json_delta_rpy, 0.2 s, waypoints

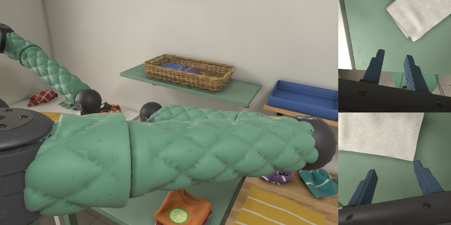R 658 -82 937, 16 15 -98, 86 -50 7, 61. L 547 105 981, 16 14 -98, -24 -95 -17, 34. Base. Camera -31 -546 1558, 77 43 -46, 50 -87 3

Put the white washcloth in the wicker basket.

{"right": {"position": {"x": -3.1, "y": 35.4, "z": 4.2}, "rotation": {"roll": -1.6, "pitch": 4.1, "yaw": -12.7}, "grip": 0.60}, "left": {"position": {"x": 3.2, "y": 49.9, "z": 12.8}, "rotation": {"roll": -5.2, "pitch": 1.7, "yaw": 7.0}}, "base": {"forward": 0.3, "left": 0.0, "turn_left": 0.0}}
